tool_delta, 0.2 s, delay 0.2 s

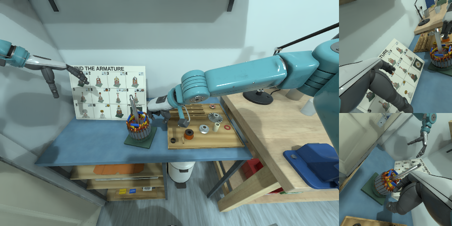R -45 331 327, -4 98 21, -94 -11 33, 19, tips 15 23 124, 15 71 125, 6 43 74. L -402 235 415, 15 99 -2, -57 7 -82, 96, tips 15 12 123, 21 -106 124, 4 -106 125. Base. Head -12 42. Camera 1302, 0 67 74, 100 0 0

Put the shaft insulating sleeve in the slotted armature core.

R440398520507523526501t500499500i499500500m500500499 L500500500 B500500500
